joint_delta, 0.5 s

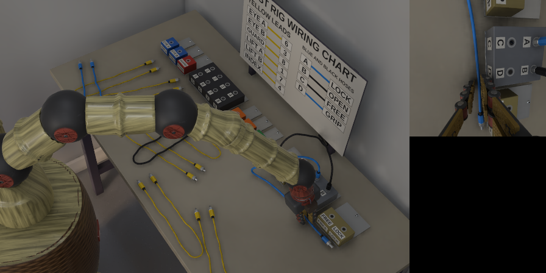R joints 6 50 32 53 12 33 51, 813 -44 22, 22 9 -97, 89 39 24, 13. Torso joints 312. Base. Camera 354 -866 1502, 11 62 -78, 99 -17 1

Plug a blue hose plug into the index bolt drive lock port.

R487562447452414610583487 B500500500
